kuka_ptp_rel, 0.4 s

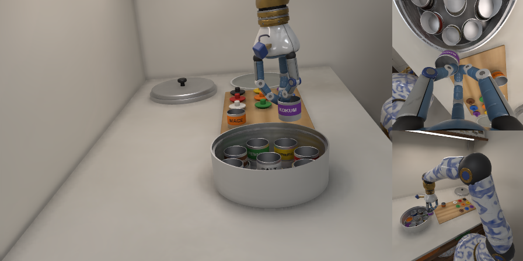R joints -34 26 -15 93 12 64 67, 485 199 117, -6 6 -100, 62 -78 -8, 0, tips 0 -9 146, 3 4 145, -4 5 144. Torso joints 459. Base. Camera 547 1025 388, 13 -92 -37, -99 -10 -10

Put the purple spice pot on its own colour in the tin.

PTP_REL {A1 -6.29, A2 8.59, A3 0.69, A4 -14.38, A5 1.50, A6 4.60, A7 15.86}
GRIP(4.0)
